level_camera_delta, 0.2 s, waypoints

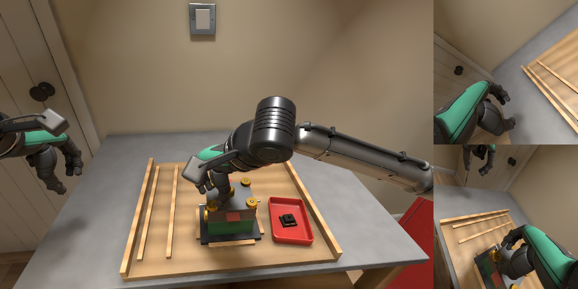R -5 326 296, 0 100 0, -60 0 80, 31, tips 15 24 124, 24 70 125, 6 70 125, -10 40 66, -21 39 60. L -292 298 307, 0 100 0, 10 0 -100, 35, tips 15 -22 125, 24 -72 126, 7 -72 126, -10 -41 66, -21 -39 59. Base. Camera 484, 1 57 82, 100 -1 0

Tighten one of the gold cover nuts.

R500501500500490500500t500499500i500500500m500500500r500500500l500500500 L500500500500500500501t500500500i500500500m500500500r500500500l500500499 B500500500
